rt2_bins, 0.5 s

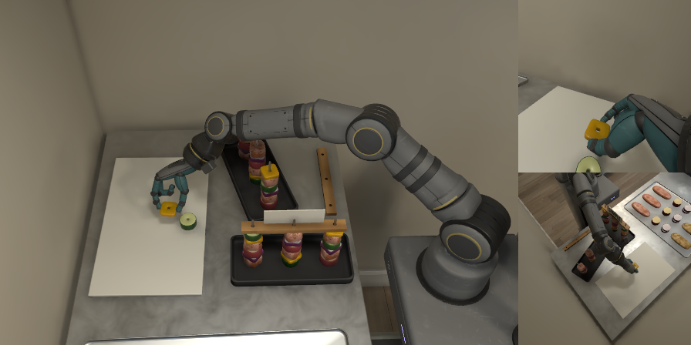R 655 -161 76, 11 49 -87, 98 -21 0, 19, tips 13 17 104, 13 60 105, 6 36 57. Base. Camera 492 614 1055, -3 -66 -75, -100 3 1

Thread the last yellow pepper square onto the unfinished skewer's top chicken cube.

0 73 61 171 128 128 86 241 128 133 127 128 123 127 128 129 125 128 128 128
